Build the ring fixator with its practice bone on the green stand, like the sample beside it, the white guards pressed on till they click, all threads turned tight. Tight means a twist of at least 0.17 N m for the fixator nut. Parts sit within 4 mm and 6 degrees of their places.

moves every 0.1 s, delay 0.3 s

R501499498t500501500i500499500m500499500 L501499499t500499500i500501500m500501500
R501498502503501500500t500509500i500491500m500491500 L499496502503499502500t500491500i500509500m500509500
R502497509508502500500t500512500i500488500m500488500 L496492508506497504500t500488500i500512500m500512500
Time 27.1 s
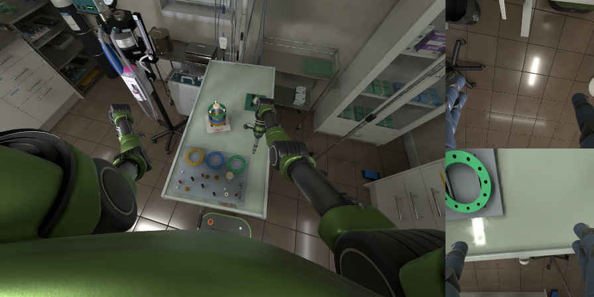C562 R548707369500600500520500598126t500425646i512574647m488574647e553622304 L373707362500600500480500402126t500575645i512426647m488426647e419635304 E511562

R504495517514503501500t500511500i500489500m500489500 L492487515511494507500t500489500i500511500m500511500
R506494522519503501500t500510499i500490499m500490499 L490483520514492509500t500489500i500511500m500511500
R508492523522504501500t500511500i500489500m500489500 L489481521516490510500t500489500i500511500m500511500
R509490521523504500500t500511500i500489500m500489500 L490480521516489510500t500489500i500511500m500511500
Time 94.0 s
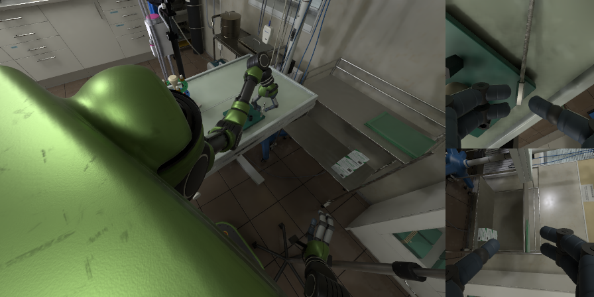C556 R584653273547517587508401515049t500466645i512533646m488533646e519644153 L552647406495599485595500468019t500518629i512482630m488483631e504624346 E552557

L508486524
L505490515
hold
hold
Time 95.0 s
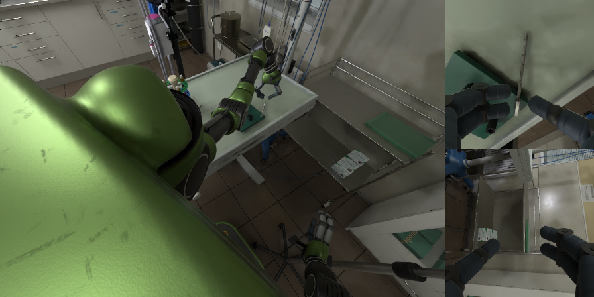C556 R584653273547517587508401515049t500466645i512533646m488533646e519644153 L557641419495599485595500468019t500518629i512482630m488483631e508607357 E552557

hold
Lt500518498i500481498m500482498
hold
Lt500504499
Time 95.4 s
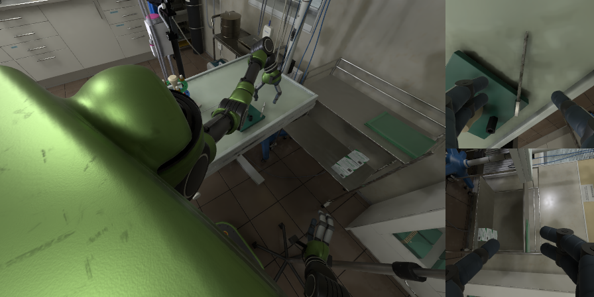C556 R584653273547517587508401515049t500466645i512533646m488533646e519644153 L557641419495599485595500468095t500557648i512445649m488444649e508607357 E552557

Lt500496500i500504500m500503500
Lt500488500i500512500m500511500
hold
Lt500490499i500511499m500510499
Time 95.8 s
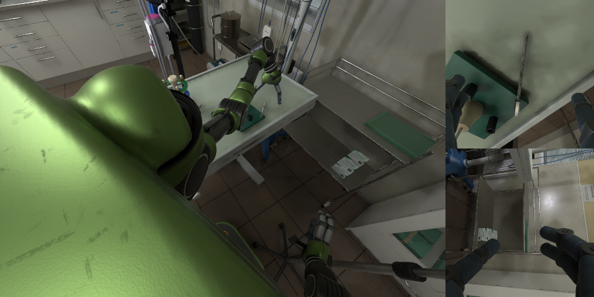C556 R584653273547517587508401515049t500466645i512533646m488533646e519644153 L557641419495599485595500468126t500575646i512426647m488427647e508607357 E552557

Lt500490499i500511499m500510499
Lt500489500i500511500m500510500
Lt500488500i500512500m500511500
Lt500488500i500513500m500512500
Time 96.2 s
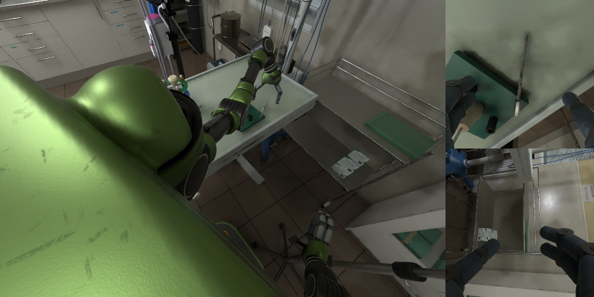C556 R584653273547517587508401515049t500466645i512533646m488533646e519644153 L557641419495599485595500468102t500560645i512442647m488441647e508607357 E552557

Lt500488500i500512500m500511500
Lt500488500i500512500m500511500
Lt500488500i500512500m500512500
Lt500488500i500512500m500512500
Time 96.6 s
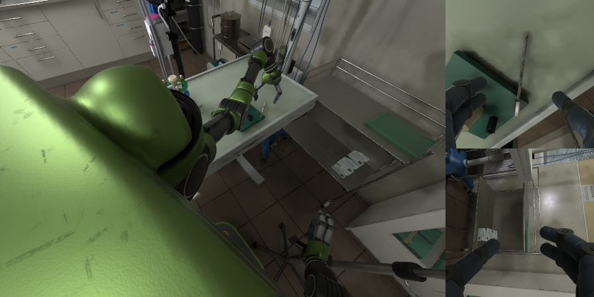C556 R584653273547517587508401515049t500466645i512533646m488533646e519644153 L557641419495599485595500468077t500548645i512454646m488453647e508607357 E552557

Lt500488500i500512500m500512500
Lt500488500i500512500m500512500
Lt500488500i500512500m500512500
Lt500493500i500510500m500513500
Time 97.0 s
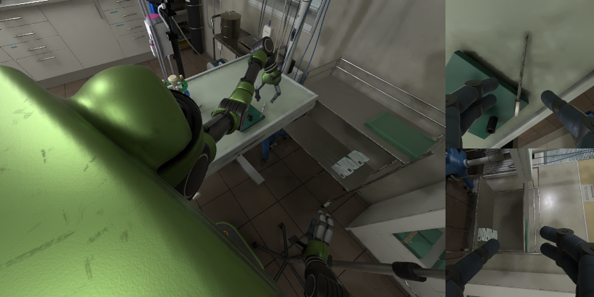C556 R584653273547517587508401515049t500466645i512533646m488533646e519644153 L557641419495599485595500468047t500532646i512469647m488467647e508607357 E552557

Lt500495500i500505500m500506500
Lt500496500i500504500m500506500
Lt500489497i500507498m500507498
Lt500498500i500502500m500502500
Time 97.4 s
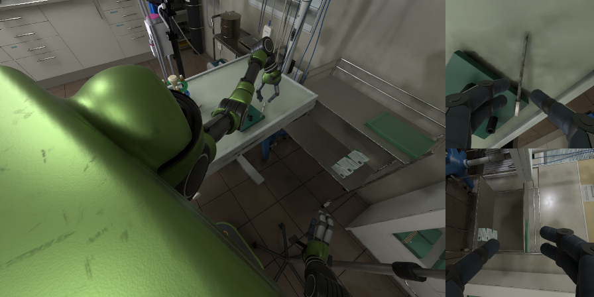C556 R584653273547517587508401515049t500466645i512533646m488533646e519644153 L557641419495599485595500468024t500521646i512481647m488480647e508607357 E552557

hold
hold
Lm500499500
L500500499
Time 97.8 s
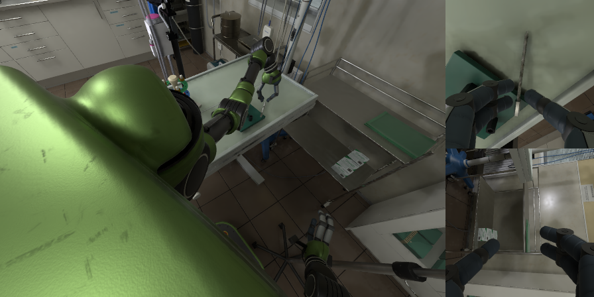C556 R584653273547517587508401515049t500466645i512533646m488533646e519644153 L557641419495599485595500468015t500516645i512484646m488484647e508607357 E552557

L500505499
L500510499
L501514499500501500500
L501515500
L501515500500501500500
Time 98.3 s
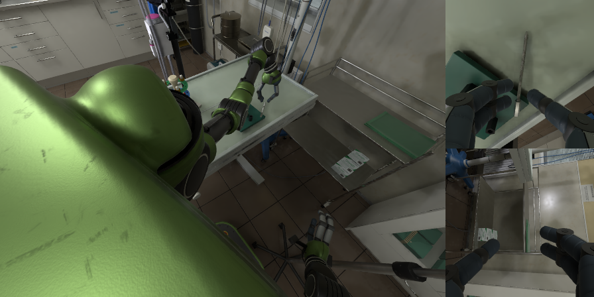C556 R584653273547517587508401515049t500466645i512533646m488533646e519644153 L557641420495599485595500468018t500518646i512484646m488483647e508607357 E552557

L501516500
L501514499500501500500
L500512499
L500510499
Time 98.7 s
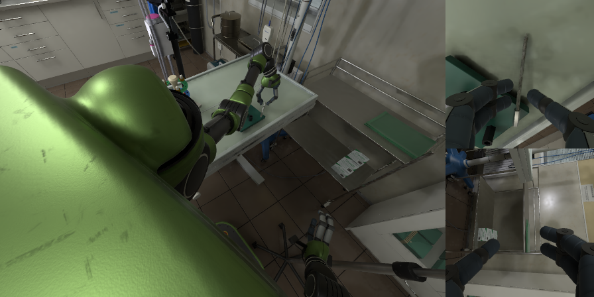C556 R584653273547517587508401515049t500466645i512533646m488533646e519644153 L557647420495599485595500467018t500518646i512484646m488483647e508608357 E552557

L499510499
L500510499
L500508499
L500505499
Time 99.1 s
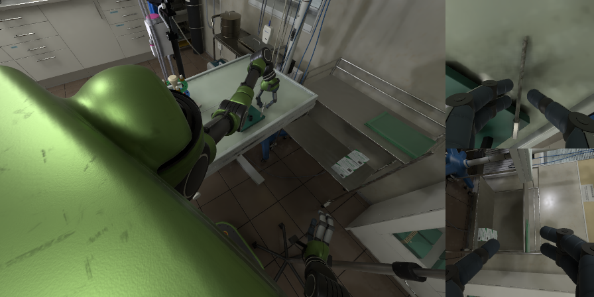C556 R584653273547517587508401515049t500466645i512533646m488533646e519644153 L557652420495599484594500467018t500518646i512484646m488483647e508608356 E552557

hold
hold
hold
Li500499500
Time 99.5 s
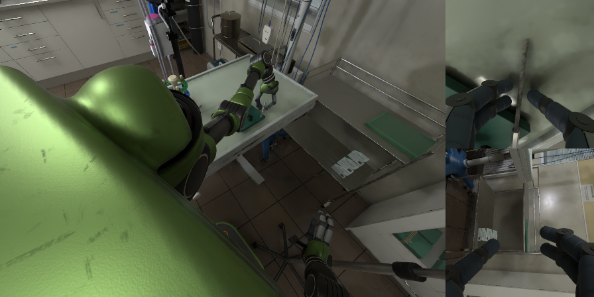C556 R584653273547517587508401515049t500466645i512533646m488533646e519644153 L557655420495599485594500467018t500518646i512484646m488483647e508609356 E552557

hold
L499500499
hold
Li500499501
Li500498501
hold
L500500499
Lt500496500i500502501m500504500
Lt500495500i500504501m500505500
Lt500495500
Lt500495500i500505500m500505500
Lt500495500i500506500m500505500
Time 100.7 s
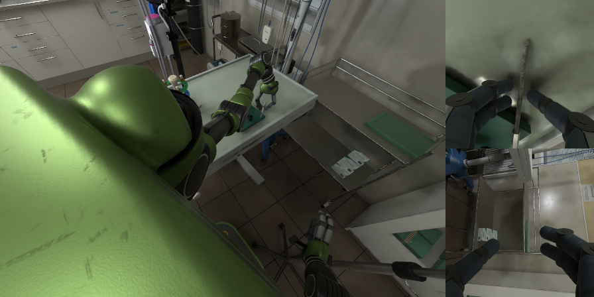C556 R584653274547517587508401515049t500466645i512533646m488533646e519644153 L557655420495599485594500467013t500515646i512485647m488485647e508609356 E552557

Lt500495500m500505500
Lt500495500i500505500m500505500
Lt500498499i500501499m500501499
Lt500495497i500503498m500504498
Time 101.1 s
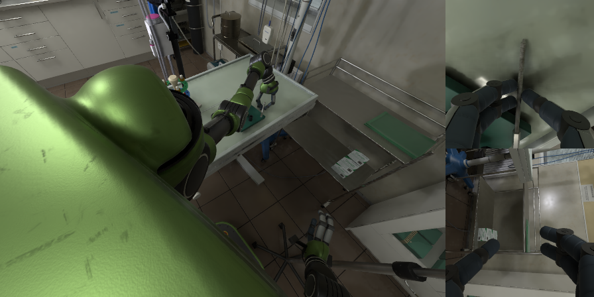C556 R584653274547517587508401515049t500466645i512533646m488533646e519644153 L557655420494599485594500467003t500510646i512490647m488490647e508609356 E552557

Lt500493496i500505497m500505497
L500499498i500505498
L500495498
L500489498t500495498
L500484499t500496498i500504499
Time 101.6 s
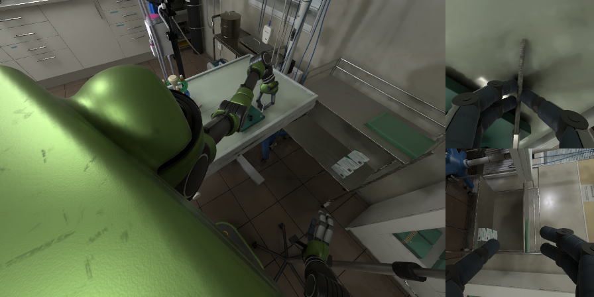C556 R584653273547517587508401515049t500466645i512533646m488533646e519644153 L557655420494599485594500467001t500509645i512490646m488491646e508609356 E552557

L500483499t500497499m500504499
L500487499
Li500503499
hold
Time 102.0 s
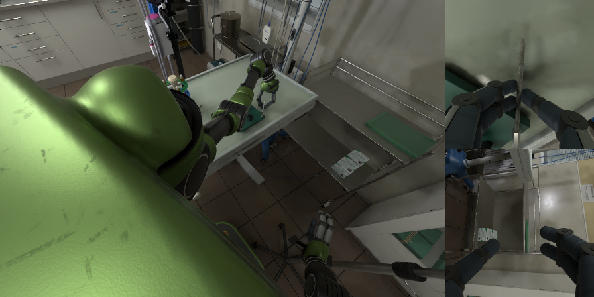C556 R584653273547517587508401515049t500466645i512533646m488533646e519644153 L557651420495599485594500467001t500509645i512490646m488491646e508608356 E552557

L499499499
hold
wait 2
L499494498504499499500
L498489496509497497500
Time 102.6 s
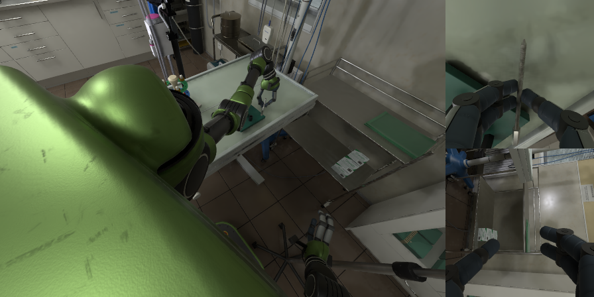C556 R584653273547517587508401515049t500466645i512533646m488533646e519644153 L557650420495599485594500467002t500509645i512491646m488491647e508608357 E552557

L496484493515496495500
L494482490519495494500
L493482488521495494500
L492482486521494494500
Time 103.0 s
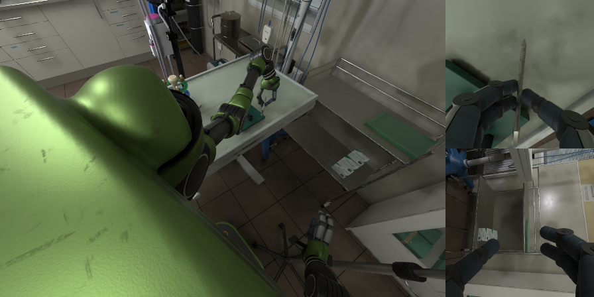C556 R584653273547517587508401515049t500466645i512533646m488533646e519644153 L557647420498600493595500469002t500509645i512491646m488491647e506615353 E552557

L492482486521494495500
L492482486521494495500t500495498m500505497
L492483486521495496500i500503499
L491484485522495496500t500494498i500504499m500506497
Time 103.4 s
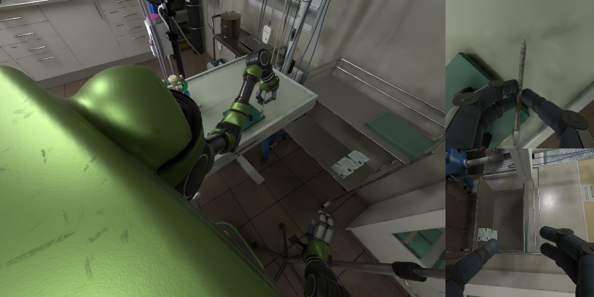C556 R584653273547517587508401515049t500466645i512533646m488533646e519644153 L554641416505598519597500476002t500509645i512491646m488491647e502629342 E552557

L490485485522494497500m500505498
L490485485522494497500
L491485486522494497500
L491485486522495497500
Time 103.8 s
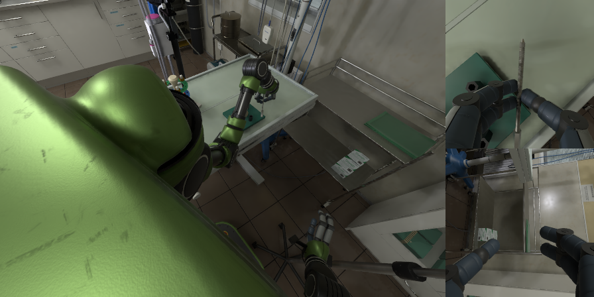C556 R584653273547517587508401515049t500466645i512533646m488533646e519644153 L551636412508589545598500482001t500509645i512490646m488491646e499639330 E552557

L490486485522495498500t500497499i500503499m500504499
L490486485522494498500
L490487485522494498500
L491487485522494499500
